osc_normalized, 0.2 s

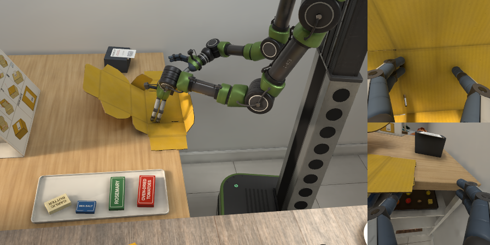R 540 -347 0, 95 0 -31, 8 -97 24, 110, tips 0 -64 146, 12 63 146, -12 63 146. L 584 27 19, 26 1 -97, 1 -100 -1, 95, tips 0 57 145, 12 -55 147, -12 -56 146. Base. Camera 462 1388 1096, 0 -77 -64, -100 -4 5

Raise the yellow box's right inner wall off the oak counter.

[0.003, 0.000, -0.002, 0.000, 0.000, 0.000, -0.74, 0.000, 0.000, 0.000, 0.000, 0.000, 0.000, 0.000, 0.000, 0.000, 0.000, 0.000, 0.000, 0.000, 0.000, 0.000, -0.52, 0.000, 0.000, 0.000, 0.000, 0.000, 0.000, 0.000, 0.000, 0.000, 0.000, 0.000, 0.000]
